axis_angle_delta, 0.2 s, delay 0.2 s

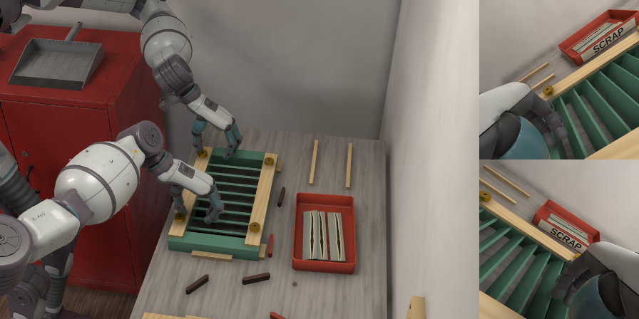R 598 -58 65, 0 0 -100, 100 7 0, 46, tips 26 23 154, 34 89 155, 9 90 155. L 578 200 62, 0 -1 -100, -100 -7 0, 58, tips 20 -11 154, 34 -89 154, 9 -89 155. Base. Camera 986 -1157 1167, -19 76 -63, 97 24 -1

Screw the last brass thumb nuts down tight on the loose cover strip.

right position: 0.7 -2.3 -0.2; rotation: 0.08 -0.82 0.57 0.1; gripper: 3.7; thumb: -0.8 1.0 -0.1; index: 0.0 0.0 0.0; middle: 0.0 0.0 0.0
left position: 1.0 -2.2 0.1; rotation: 0.14 -0.96 0.23 0.6; gripper: 3.0; thumb: 0.4 -2.9 -0.3; index: 0.0 0.0 0.0; middle: 0.0 0.0 0.0
base: 0.1 0.0 0.0
